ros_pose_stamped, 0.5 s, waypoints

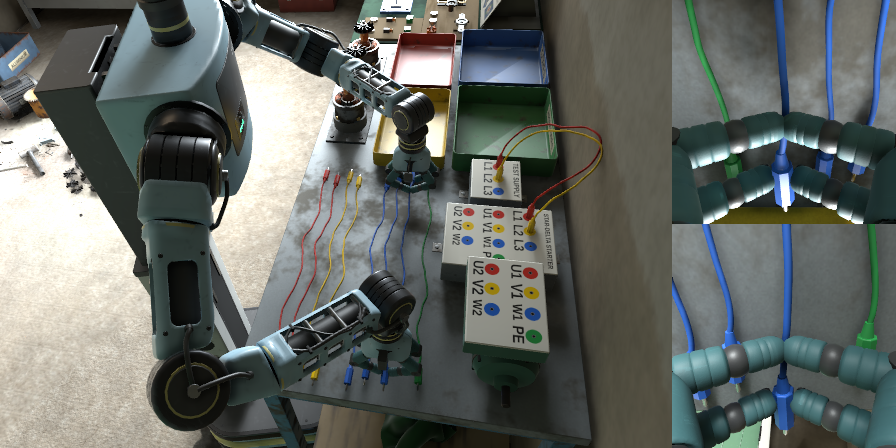R 327 -335 20, -1 0 -100, 96 -28 -1, 0, tips 19 -6 109, 19 7 109, -19 11 109, -19 -12 108. L 445 105 21, 0 0 -100, -96 27 0, 0, tips 19 6 109, 19 -7 109, -19 -12 108, -19 11 108. Base. Camera 284 -753 894, -2 66 -75, 99 -7 -9
right_pose: {position: {x: 0.3270, y: -0.3351, z: 0.0203}, orientation: {x: -0.799, y: -0.602, z: 0.004, w: 0.002}}
right_gripper: {position: 0.0000}
right_thumb: {thumb_x: 0.0186, thumb_y: -0.0061, thumb_z: 0.1086}
right_index: {index_x: 0.0186, index_y: 0.0067, index_z: 0.1086}
right_middle: {middle_x: -0.0186, middle_y: 0.0112, middle_z: 0.1086}
right_ring: {ring_x: -0.0186, ring_y: -0.0119, ring_z: 0.1082}
left_pose: {position: {x: 0.4451, y: 0.1054, z: 0.0215}, orientation: {x: -0.604, y: 0.797, z: 0.000, w: 0.000}}
left_gripper: {position: 0.0000}
left_thumb: {thumb_x: 0.0186, thumb_y: 0.0058, thumb_z: 0.1089}
left_index: {index_x: 0.0186, index_y: -0.0065, index_z: 0.1087}
left_middle: {middle_x: -0.0186, middle_y: -0.0124, middle_z: 0.1083}
left_ring: {ring_x: -0.0186, ring_y: 0.0112, ring_z: 0.1079}
base: {forward: 0.0000, left: 0.0000, turn_left: 0.000}

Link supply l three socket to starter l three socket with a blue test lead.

right_pose: {position: {x: 0.3269, y: -0.3267, z: 0.0471}, orientation: {x: -0.808, y: -0.589, z: -0.025, w: 0.008}}
right_thumb: {thumb_x: 0.0186, thumb_y: 0.0024, thumb_z: 0.1016}
right_index: {index_x: 0.0186, index_y: -0.0068, index_z: 0.0976}
right_middle: {middle_x: -0.0186, middle_y: -0.0029, middle_z: 0.0977}
right_ring: {ring_x: -0.0186, ring_y: 0.0021, ring_z: 0.0983}
left_pose: {position: {x: 0.4422, y: 0.1028, z: 0.0451}, orientation: {x: -0.622, y: 0.783, z: -0.029, w: -0.005}}
left_thumb: {thumb_x: 0.0186, thumb_y: -0.0037, thumb_z: 0.1014}
left_index: {index_x: 0.0186, index_y: 0.0070, index_z: 0.0977}
left_middle: {middle_x: -0.0186, middle_y: 0.0010, middle_z: 0.0983}
left_ring: {ring_x: -0.0186, ring_y: -0.0013, ring_z: 0.0984}
base: {forward: -0.0002, left: 0.0001, turn_left: 0.000}
